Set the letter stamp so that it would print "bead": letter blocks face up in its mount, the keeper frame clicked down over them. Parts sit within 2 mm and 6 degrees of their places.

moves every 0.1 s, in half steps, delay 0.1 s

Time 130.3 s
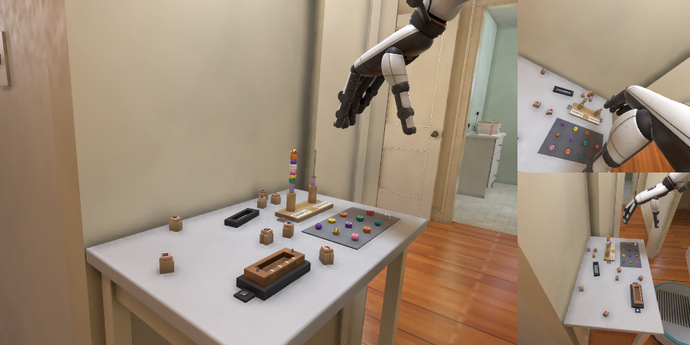C511 R559507430499600501439499579136t521485675i530648677m506649678r482650673l460647646e659428338

hold
R502500501i499500500m500498500
Ri497500500m500473498r500485502l500497502
Ri494500500m501437479r501441491l502469509
Ri493500499m502423446r502416458l509424494
Rm503445439r503429424l511414454
Rm502477457r501468434l507445436
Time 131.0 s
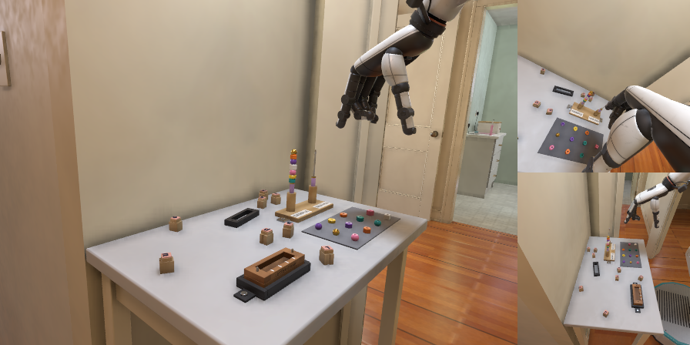C511 R559507430500600501439499579104t521484675i523646677m507573640r484573647l466588650e659428338

Rr501494465l501486451
Rm500498491l499502478
Ri499501500m500500493r501500498l501501492
R497500501t500506501i500496500l501500495
R492500502t500511501i500490500l501500498
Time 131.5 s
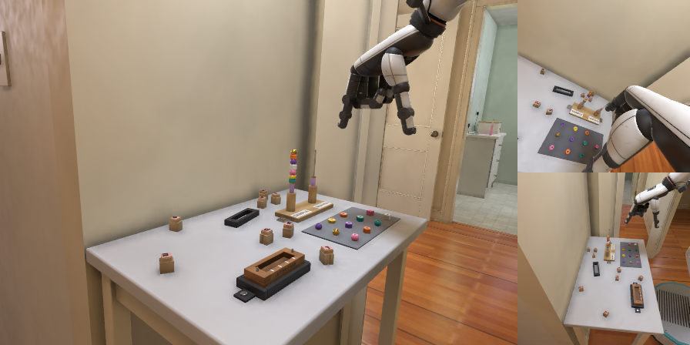C511 R558507430500600501439499579097t521484675i521644678m509562606r486556595l469555586e659428338

R485502505497498501500t500513501i500488500
R481504505t500513500i500489500
R478508506500498500500t500512500i500488500
R474508506500498500500t500512500i500488500
R471510506501498498500t500513500i500489500
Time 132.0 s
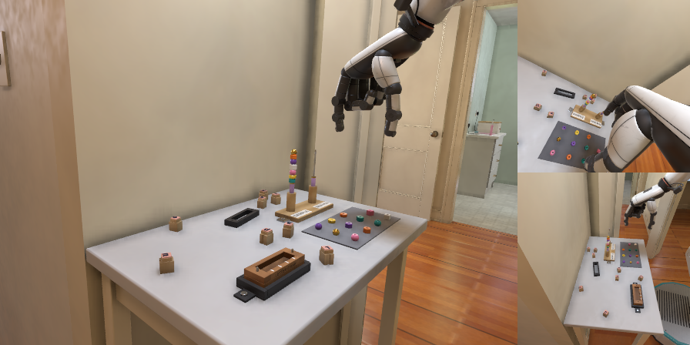C511 R553509431500600500438500578067t522505676i522624678m509562605r486557594l470555585e655427342

R466512506501496498500t500512500i500488500
R464516507501496498500t500511500i500488500
R461516507502496497500t500510500i500488500
R460518505505496496500t500510500i500488500
R459518504506496497500t500510500i500494500
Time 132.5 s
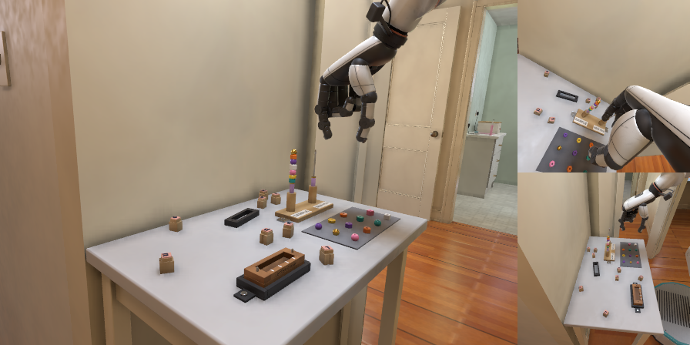C511 R543513433504600501435502576040t522522677i522605678m509562605r486557594l470555585e647427349

R459520504507496495500t500510500i500495500
R460520505507494495500t500499500
R459522504507494495500t501508498i501486497m500500498r500501497l501500498
R460522502508496493500t500502500i500497500m500500501r500501500l501500500
R461522503510496494500t500504500i499500500m500500501
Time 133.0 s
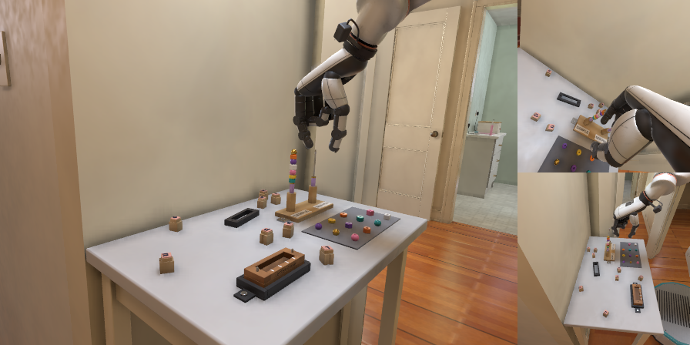C511 R531519435509599507432501573023t522533676i523593677m509562604r486557593l470555584e637428355

R463522504510494494500t499501501r500500501l500500501
R462522506510494494500t500510498i501489497m500500498r500500498l500500498
R463526508510494494500t502522495i503477494m500499495r500500496l501500496
R464526509510492494500t500499501i499503501m500500501r500500501l501500500
R467526513511492493500t499492502r500500502l500500502
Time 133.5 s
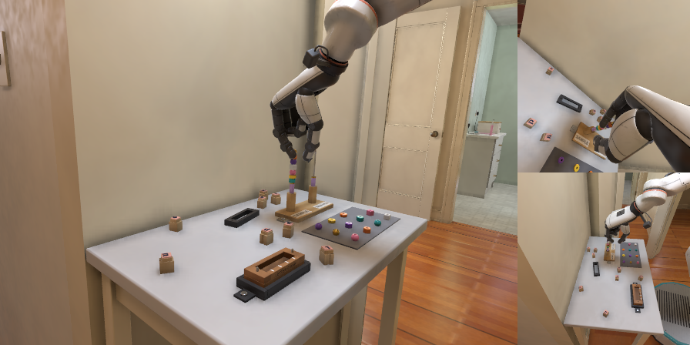C511 R521526437516597517428500569001t523548674i524581674m509561602r486557591l470555582e626430360

R468526516511492493500m500501503
R469528517510492494500
R473526519510492494500
R475526523511492493500
R478528526511492493500
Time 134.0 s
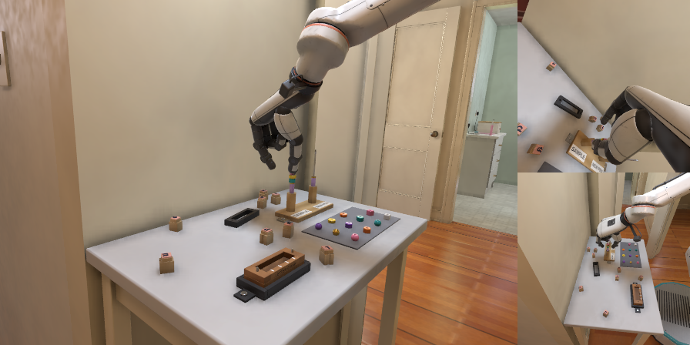C511 R511533442522594527423499564022t521536676i521597678m509562605r486557594l470555585e615434365

R481526528510490494500
R485526530512490495500
R486526531512490495500
R487528530512490495500
R489528531512490495500
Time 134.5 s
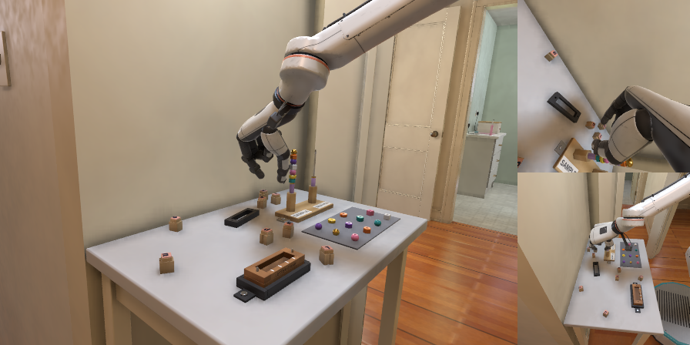C511 R506541451525589538418499557022t521536676i521597678m509562605r486557594l470555585e605440369

R491528532512490495500
R492526530511490497500
R496526528510490499500
R501524526508490498500
R502522524507492500500
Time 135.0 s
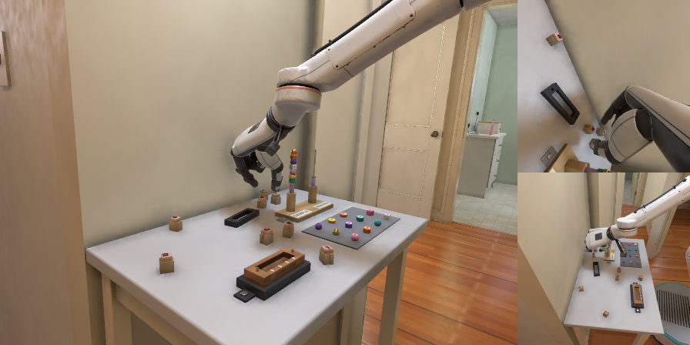C511 R503550460525583550412498548022t521536676i521597678m509562605r486557594l470555585e599445374

R501520522507492500500
R503518515506494501500
R504516509
R505512503502498501500
hold
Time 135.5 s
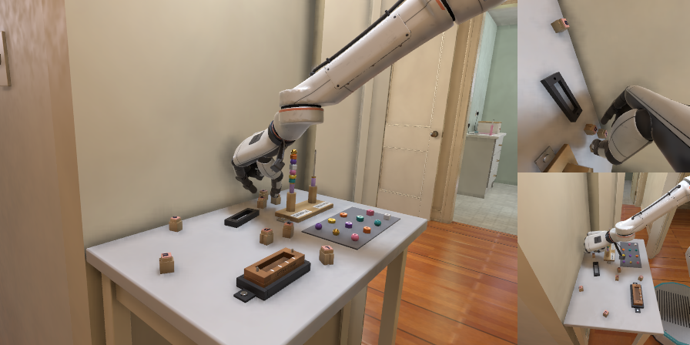C511 R502555464523581554410496544022t521536676i521597678m509562605r486557594l470555585e597447377

hold
R503498499
hold
hold
R504496500
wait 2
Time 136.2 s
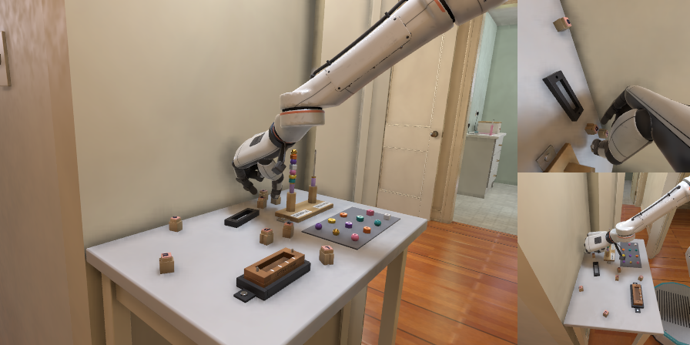C511 R503555464522581554410496544022t521536676i521597678m509562605r486557594l470555585e597447376

hold
R502510501503498499500t500504500i500496500
R499520502503494499500t500506500i500494500
R500524500i500494500
R503516499t500504500i500494500
R503510499t500504500i500494500
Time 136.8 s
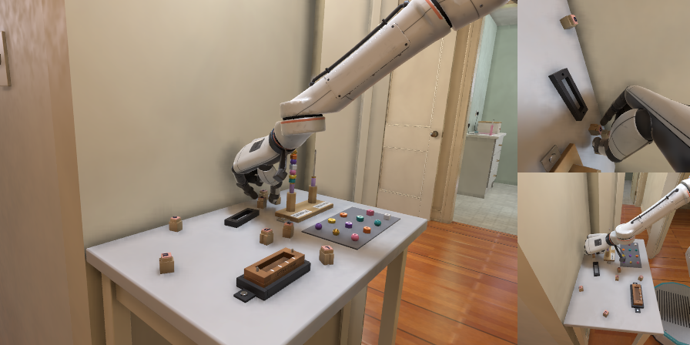C511 R502559465522580556409496541014t521541676i522592678m509562605r486557594l470555585e596449377

R501504498i501493500
Rt500504500i501493500
R503498499t500504500i501493500
Rt500504500i501493500
Rt500501500i500496499
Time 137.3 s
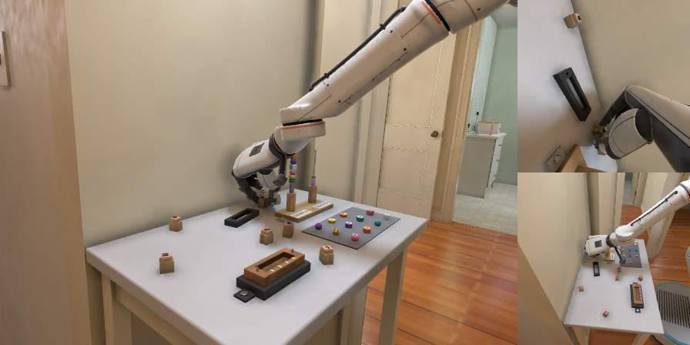C511 R502561464521580556409495541005t521546677i523583679m509562605r486557594l470555585e595449378

Rt501505498i501494497m500500497r500500497l501501497
Rt501507498i501494497m500499495r500500496l501501496
Rt501510498i501492498r500500496
Rm500500495r500500496l501501496
Rt501508498m500500495r500500496
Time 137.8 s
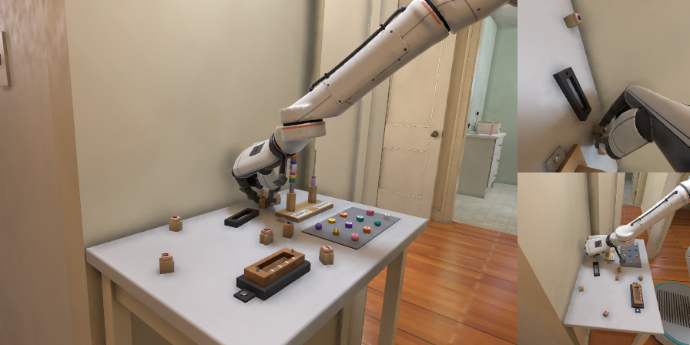C511 R502561464521580556409495541003t521547677i523581679m509561601r486557590l470556581e595449378

Rr500500496l500501497
R503496499m500500496r500501496l500501497
R500482496
R496466484500498500500m500501496r499501497l500501497
R486462460500490500500
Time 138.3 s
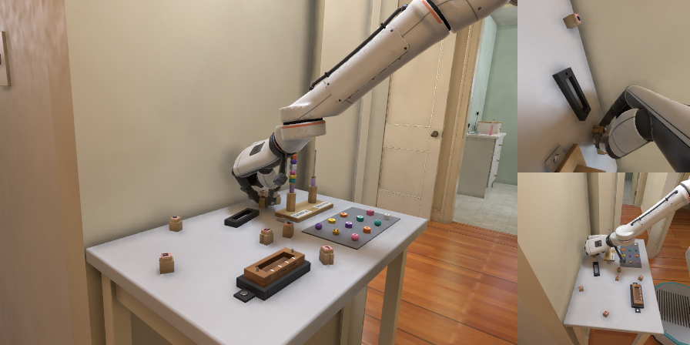C511 R502559464521580556409495541004t521546677i523581679m509562595r486558584l470558576e596449377

R478468439500482500500m500501497r499502498
R473480419500474500500
R468492408500470500500
R466498404500468500500
R466500404498466499500
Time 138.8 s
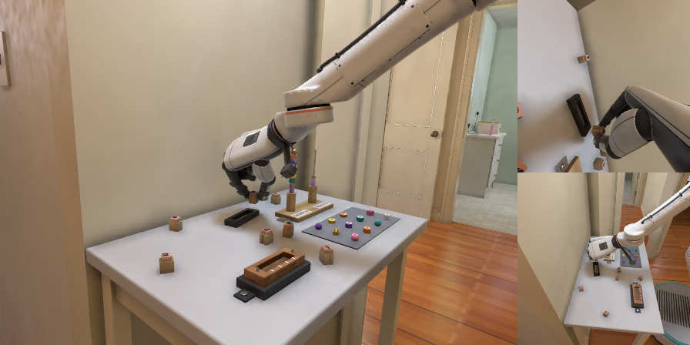C511 R495553446510580559403495523004t521546677i523581679m509563591r485559582l469559574e600443370

R466500404498466499500
R467502409498468499500
R470504420497472501500
R478510434497478501500
R485518454497484501500
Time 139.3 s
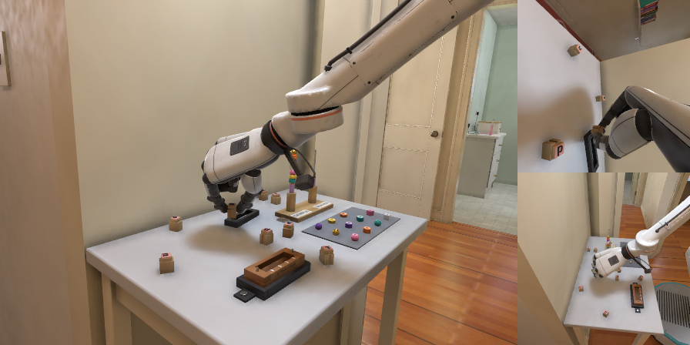C511 R484553421493579560400496493004t521546677i523581679m509563591r485560582l469559574e602440363

R492522477499492502500
R499514490
hold
hold
R502498501498498499500
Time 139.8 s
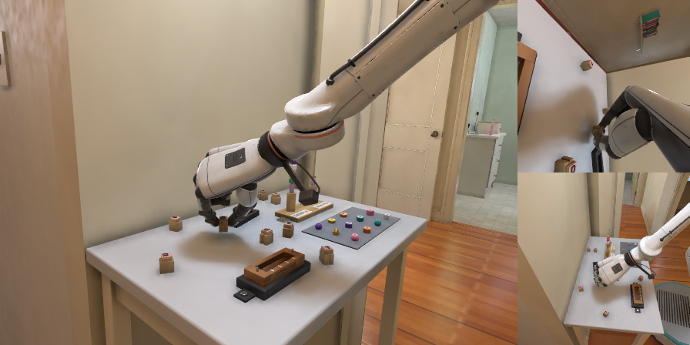C511 R482557414488580560401496486004t521546677i523581679m509563591r485560582l469559574e600441362

R502498501
R502498501500500500500
hold
R503500499
R504508500499502502500
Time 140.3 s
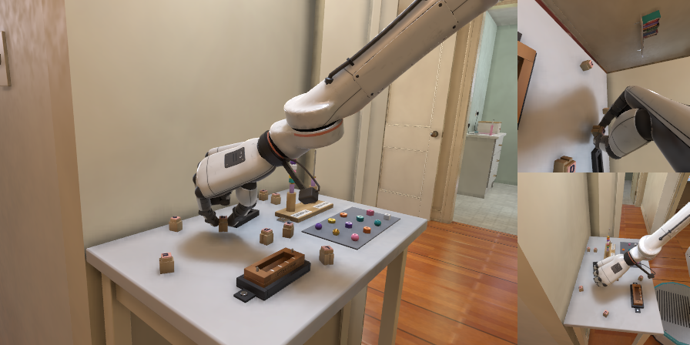C511 R482558414488580559401496486004t521546677i523581679m509563591r485560582l469559574e600441363

R503518502500504504500
R502514501
hold
hold
hold
R503500499t501506499i501494499
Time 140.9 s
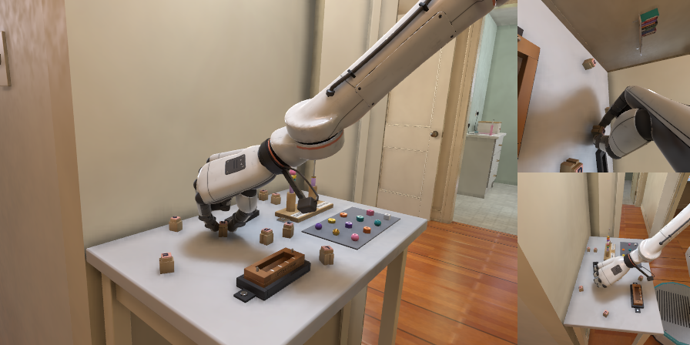C511 R482560414488580559401495487004t521546677i523581679m509563591r485560582l469559574e599442363

Rt500502500i500498500
R503500499t500499500i500501500
Rt500499500
R503496499t500498499i500502499
R502488501t500498500i499503500
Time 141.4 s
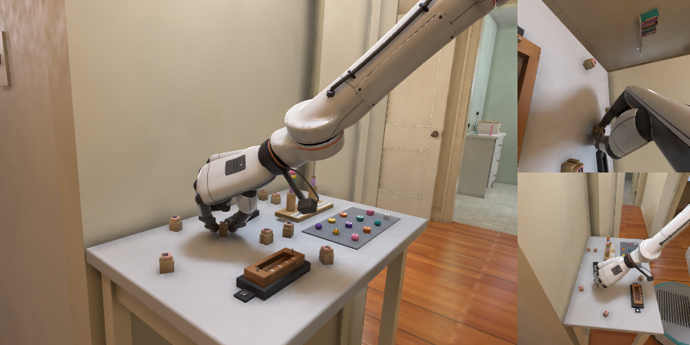C511 R482561414488580559401495487007t521544677i522582679m509563591r485560582l469559574e598443363

R502474501497506501500t501495500i499508500m500500502r500499502l500499502
R502464501496514500500t501490500i499513499m500497505r500498506l500500504
R500468500493520500500t500490500i499513499m500496507r500499505l501498507
R502478501490526501500t500495500m500499509r500500505
R501482503488532500500t500501500r500501505l500499502
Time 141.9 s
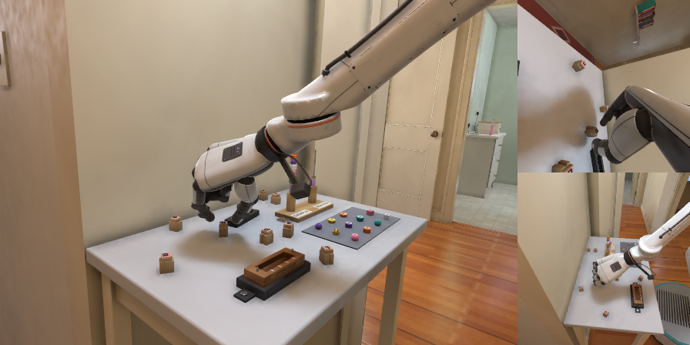C511 R482555414493582557400494496021t521535677i522594678m509560596r486558587l469558578e600441362

R499484502483542502500t500502500m499502505r500500503l500500502
R499488502479548504500i500499500m499500503r500500503l500500502
R501490505480550507500m500501503r500499502
R501490505483552509500r500499502l501500502
R501490505485552510500m500501502r500499502l501499501
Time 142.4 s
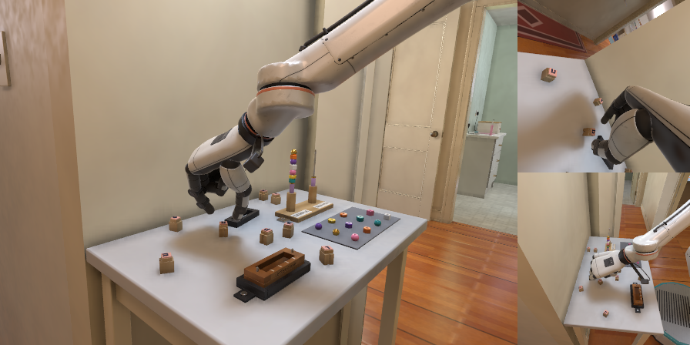C511 R482552415510591541407494537023t521535677i521598678m509561604r486558592l469556583e596444361

R502492504484552512500l501499501
R504492505485550514500
R504492505487550515500
R506492506489552515500
R506492506493552517500
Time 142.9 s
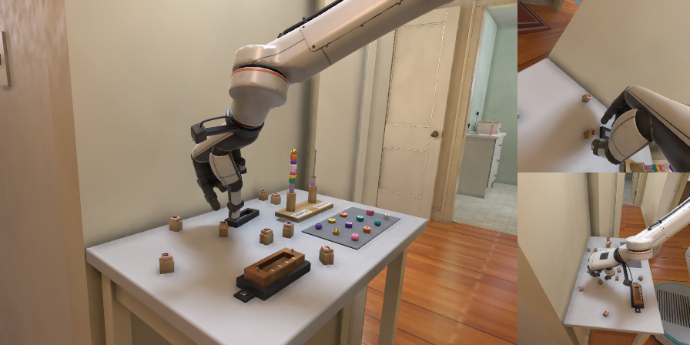C511 R482551415513597519437494577023t521535677i521598678m509562605r486557594l470555584e591447361

R506494506493550519500
R505496503494546518500
R506502501496540514500
R506506501500532512500
R506512501500522507500
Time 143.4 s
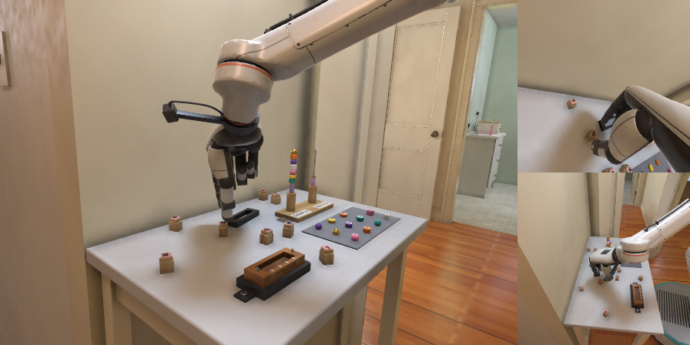C511 R483551415503600507478494597023t521535677i521598678m509562605r486557594l470555584e588450361

R503514502500512504500
R502508501
hold
R503496499500500500500
hold
R503502499t500505500i500495500
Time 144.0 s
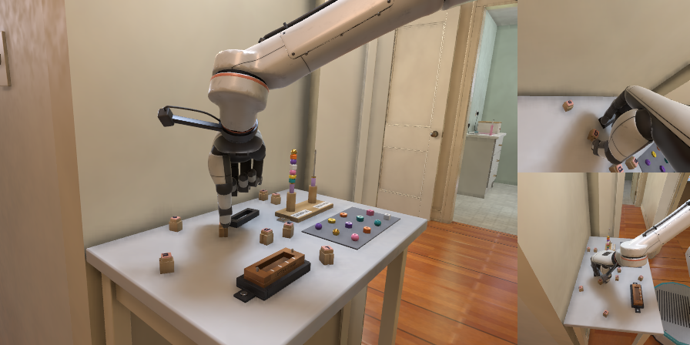C511 R483553416499600507489493599023t521535677i521598678m509562605r486557594l470555584e586452361

R503516499500496500500
R503528499497494501500t500505500i500495500
R503526499t500505500i500495500
R504518500500498500500t500505500i500495500
R503508499t500504500i500494500
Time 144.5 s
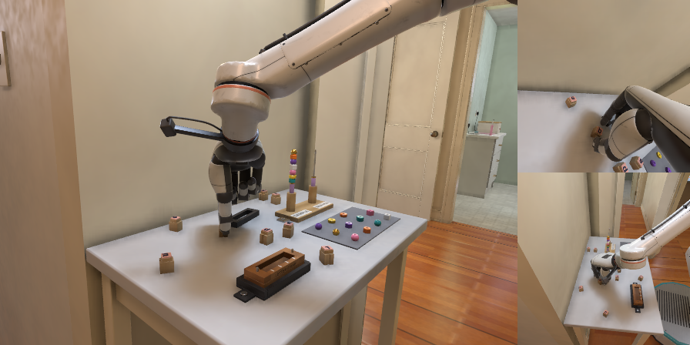C511 R483558415499600505487495599014t522541677i522592678m509562605r486557594l470555584e585453362

R503504499t500505500i501494500
Rt500505500i501494500
Rt499500500i500498500
Rt500503498i500495498m500500499r500500499l500500499
R503498499t500506498i500493498m500499495r500500496l501500496
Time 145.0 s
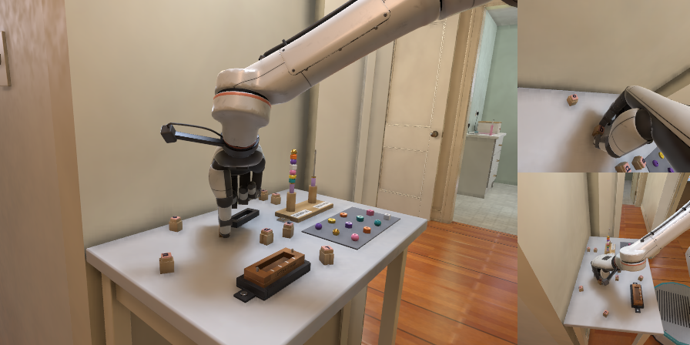C511 R483560415499600506486494599007t522546677i522586679m509562606r486557594l470555584e585453362

Rt501507498i501494498
Rt501508498i501494498m500500495r500500496l501501496
Rm500500495r500500496l501501496
Rr500501496
R504490498t501507499m500500496r500501496l500501497
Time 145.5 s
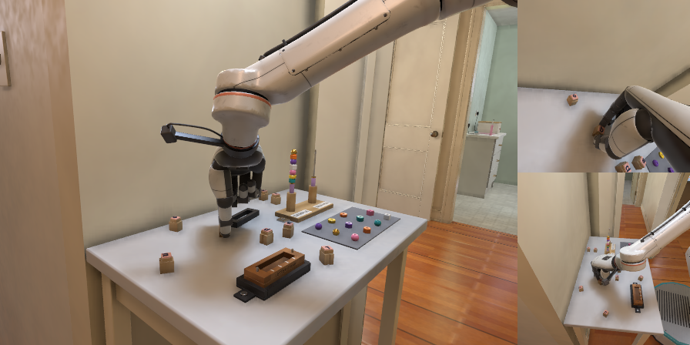C511 R483560415499600506486494599006t521546676i522585678m509562599r486557588l470556579e585453362

R506476494500498500500m500500496r500501496l500501497
R510466483497494501500
R518468464496486500500m500501496r500501497l500501498
R526474448494478499500
R530478436494472499500m500501498r499502499
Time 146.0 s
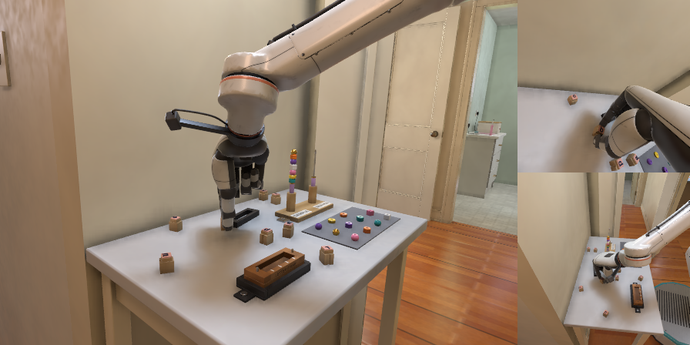C511 R485555411499600504481496598006t522546677i522585678m509562593r486558583l470558575e590449360

R532482433492468498500
R533484431490468497500
R531486430490468497500
R531486430491468495500
R531486430491468495500
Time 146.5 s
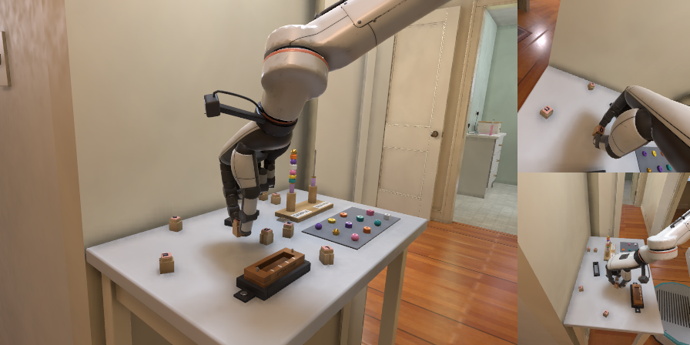C511 R493550392501600498453502588006t522546677i522585678m509563592r485559582l469558574e604438355

R531488430491470495500
R531490435491472495500
R526492443491474495500
R519496455493478496500
R515504467495486497500
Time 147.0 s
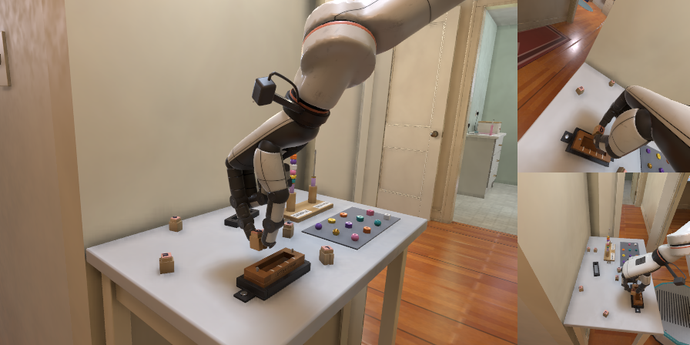C511 R501548374507600494431509572006t522546677i522585678m509563592r485559582l469558574e615433351

R509508480495492497500
R507506492497496498500
R503500499
hold
hold
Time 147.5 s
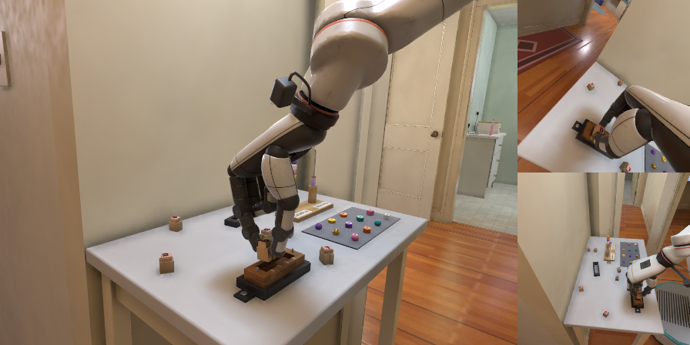C511 R504549369509599492426512566006t522546677i522585678m509563592r485559582l469558574e616432351

hold
R502508501499500497500
R501514503496498495500
R499514502
R501508503
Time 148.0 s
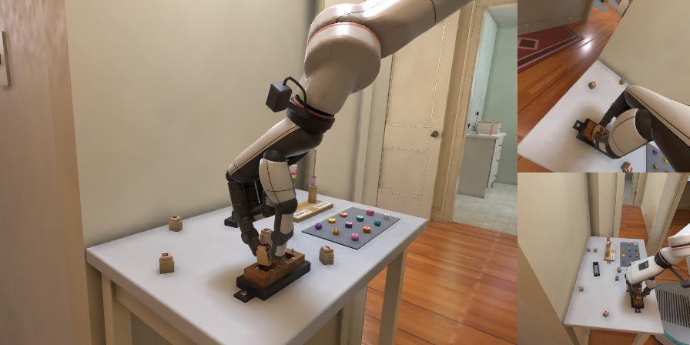C511 R503551370512599490426515565006t522546677i522585678m509563592r485559582l469558574e615433351

R502504501
R502502501
R500502500
R498502499502500501500
R500502500504500505500
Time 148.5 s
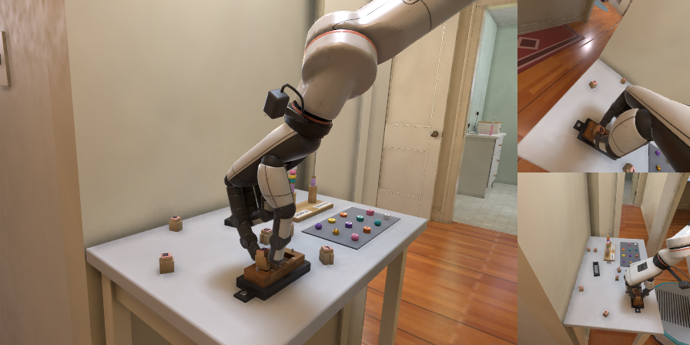C511 R503553370512599490426515565006t522546677i522585678m509563592r485559582l469558574e613433352

R505502499508500509500
R506502497508500509500
R506502497508500509500
R506500497508500509500
R506498497507500508500
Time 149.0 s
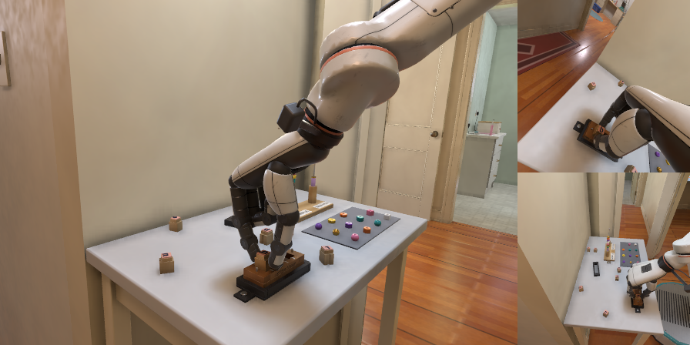C511 R503554369504600497425505566007t522546677i522585678m509563592r485559582l469558574e615433350

R504500498504500505500
hold
hold
hold
R504500500498502503500t501506498i500496499r500501499
R504502500497502505500t500502500i500499500r500500499
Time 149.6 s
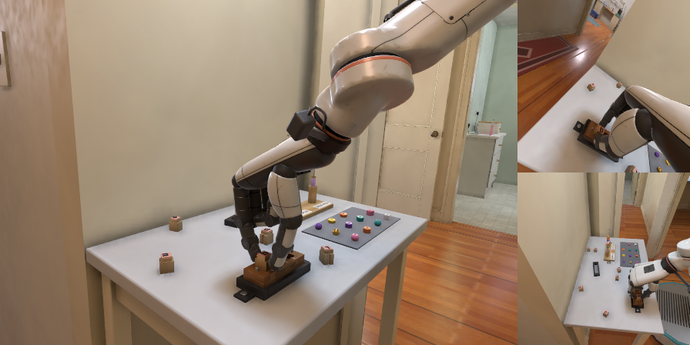C511 R503554369501600499425501566007t522546677i522585678m509563592r485559582l469558574e617432350

Rt500499500i500501500r500499500
R502498501t500498500r500499500
R502494501t500498500i500502500
R502490501t500498500i499502500r500501500
R504478505502496501500t500495500i499506500m500500502r500500502l500499502
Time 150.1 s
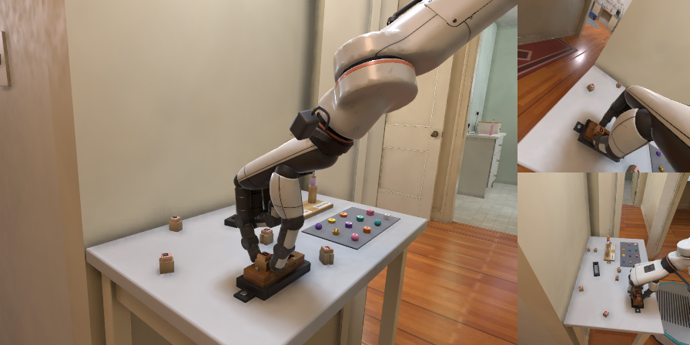C511 R503554369499600498425500566009t521544677i522587678m509563592r486559582l469558574e618432350

R506470510502488501500t500491500i499509500m500501505r500499506
R509474524500476500500m500501506r500499505l501496505
R512486535500464500500t500496500i500505500m499501506r500500505l502497505
R510492534499466502500m499500503r500501505
R508496526499474502500m500500503r500500503l501500503
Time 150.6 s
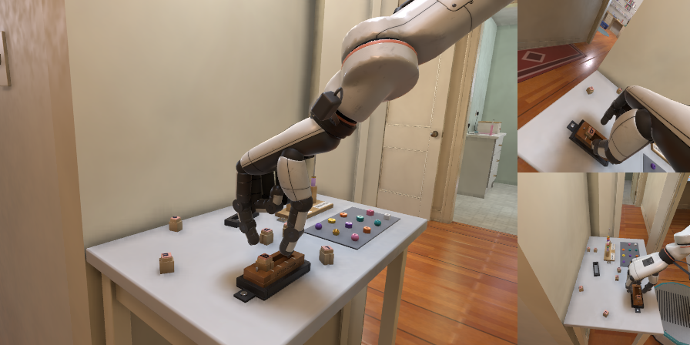C511 R505549374499600499415500552023t521535677i521597678m509564598r486558588l470555579e623430352

R507498520499478502500m500500503r500500503l500500502
R508498518499480502500m500500503r500499502l500500502
R509496521500478500500m500500503r500499502l500500502
R509496521500478500500r500499502l500501502
R508498518499480502500m500499502
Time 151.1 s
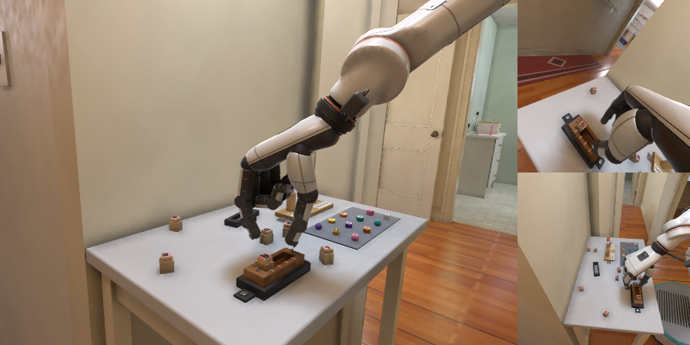C511 R506549380499600499405499532024t521535677i522598678m509563602r486558593l470554583e625430354

R507500516501480503500
R506500517501480503500m500499502
R506498517500480500500
R508498518500478500500
R509500524499472502500
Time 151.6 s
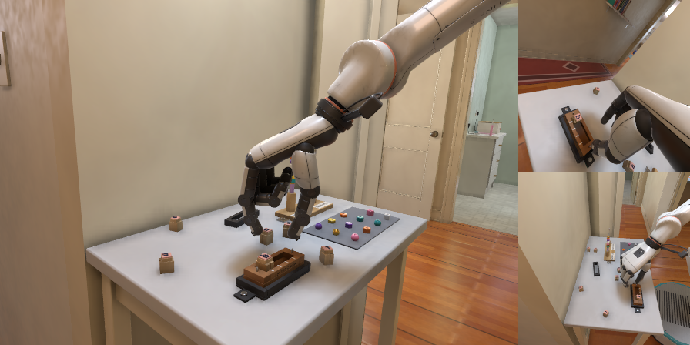C511 R508549385498600500401498513023t521535677i522598678m509562605r486557594l470555584e625430357

R510500527499468502500
R509498528499466502500
R512498535499460502500
R513500545499452502500
R517500551499446502500
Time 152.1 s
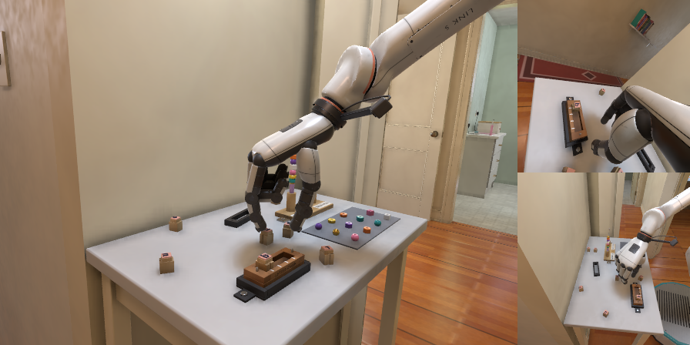C511 R510549392498600500402498482023t521535677i522598678m509562605r486557594l470555584e621432363

R517502551499444502500
R517502551499444502500
R518504552498444499500
R518504552498446499500
R518504549498448499500
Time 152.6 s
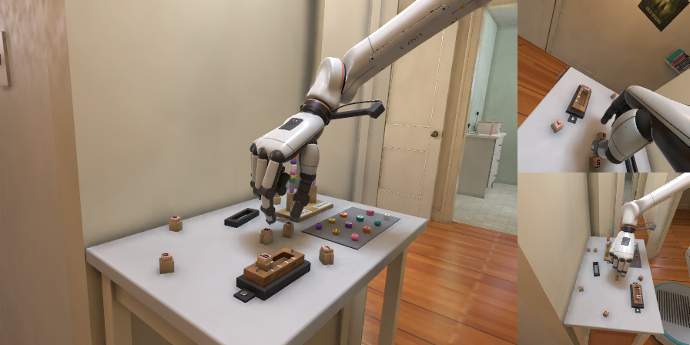C511 R513549406496600498425496434023t521535677i522598678m509562605r486557594l470555584e610440377

R516506544499452497500
R515508539499458497500
R512514528499470497500
R509518517499482497500
R505514507
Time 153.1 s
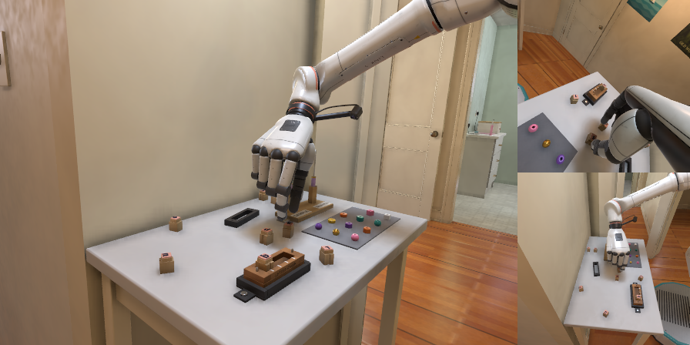C511 R516551417496600496458495410023t521535677i522598678m509562605r486557594l470555584e601451389

R503504502501498498500
hold
hold
R499516502t500503500i500498500
R498530503500498500500t500507500i500495500
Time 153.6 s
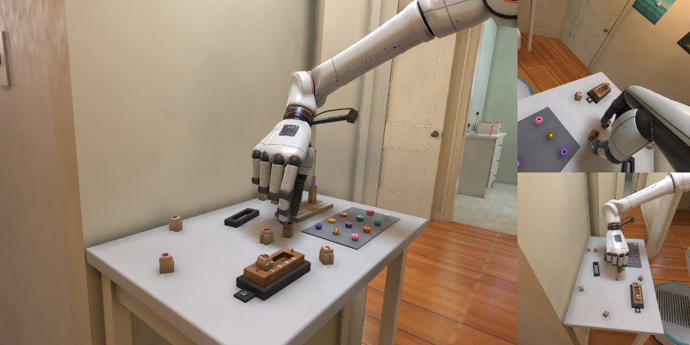C511 R516553418497600496461495408023t521535677i522598678m509562605r486557594l470555584e599453391

R499532502
R501520498t500506500i500495500
R503510499t500505500i500495500
R503504499t500505500i500495500
Rt500505500i500494500
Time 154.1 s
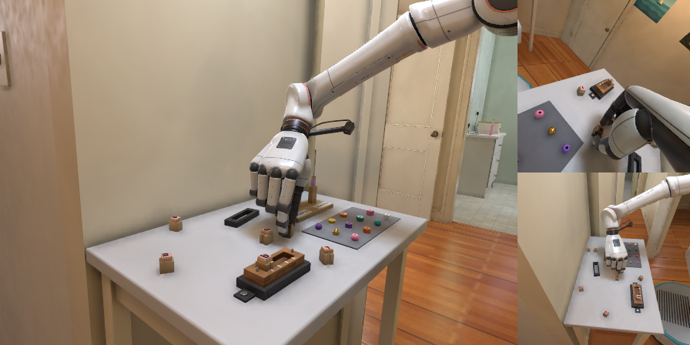C511 R515560418497600496462495408011t521544677i522591678m509562605r486557594l470555584e597456392

Rt500506500i500494500
R503498499t500501499i500498499
Rt500505498i500495498m500500499r500500499l501500499
Rt500507497i501493497m500499495r500500496l501501496
Ri501494499
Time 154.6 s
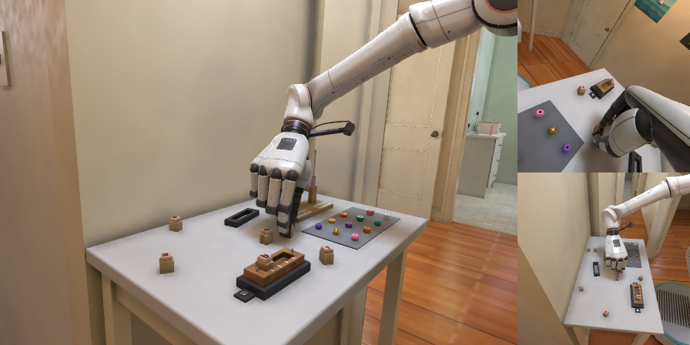C511 R515560418497600496462495408006t521547677i522587678m509562605r486557594l470555584e597456392

Rm500500495r500500496l501501496
Rm500500495r500500496l500501497
R503496499t501506499i501494498r500500496l500501497
R503482495500504500500m500500496r500501496l500501497
R500468488500512500500m500500496r500501496l500501497
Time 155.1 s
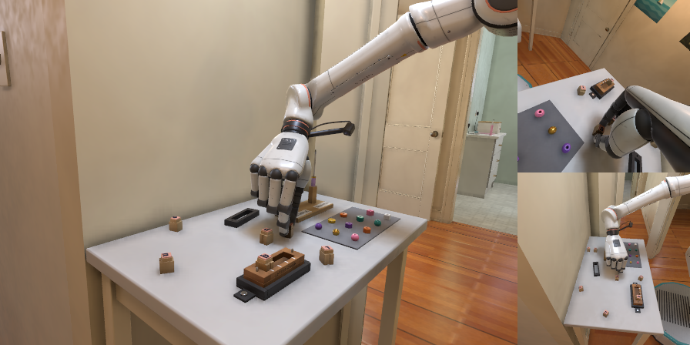C511 R516560418497600496462495408005t521548676i522587678m509562597r486557587l470557578e597456392

R498466476503524499500
R497474466504536498500t501507498m500501497r499501497l500501498
R495478458504546498500
R492482454504552498500
R493484452504556498500r500502499
